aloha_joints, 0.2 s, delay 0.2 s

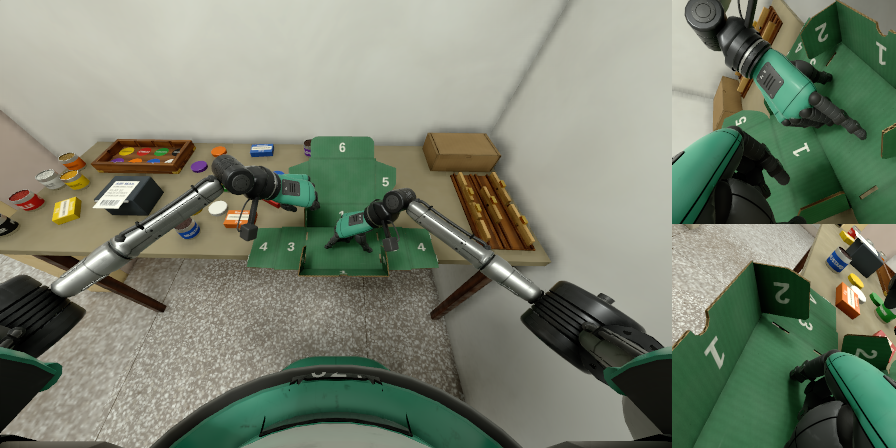R joints 36 29 -50 89 69 -65 -48, 438 -35 791, 0 0 -100, 11 99 0, 75, tips 15 -14 121, 15 108 123, 6 44 74, -10 40 66, -21 40 60. L joints 39 43 -47 109 60 -56 -48, 493 86 901, 43 5 -90, -9 100 1, 19, tips 15 -23 124, 15 -71 126, 6 -44 74, -10 -40 66, -21 -39 60. Torso joints 298. Base. Head 0 49. Camera 104 0 1346, 60 0 -80, 0 -100 0
[0.680, 0.758, -0.825, 1.899, 1.056, -0.985, -0.831, 0.20, 0.015, -0.023, 0.124, 0.015, -0.071, 0.126, 0.006, -0.044, 0.074, -0.010, -0.040, 0.066, -0.021, -0.039, 0.060, 0.621, 0.506, -0.869, 1.561, 1.196, -1.126, -0.840, 0.78, 0.015, -0.014, 0.121, 0.015, 0.108, 0.123, 0.006, 0.044, 0.074, -0.010, 0.040, 0.066, -0.021, 0.040, 0.060, 0.298, 0.000, 0.000, 0.000, 0.000, 0.854]

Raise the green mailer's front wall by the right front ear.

[0.671, 0.698, -0.855, 1.748, 1.066, -0.912, -0.935, 0.20, 0.015, -0.023, 0.124, 0.015, -0.070, 0.126, 0.006, -0.044, 0.075, -0.010, -0.040, 0.066, -0.021, -0.039, 0.060, 0.624, 0.493, -0.886, 1.521, 1.175, -1.128, -0.845, 0.78, 0.014, -0.016, 0.120, 0.015, 0.108, 0.122, 0.006, 0.044, 0.073, -0.010, 0.040, 0.066, -0.021, 0.040, 0.060, 0.297, 0.000, 0.000, 0.000, -0.003, 0.854]
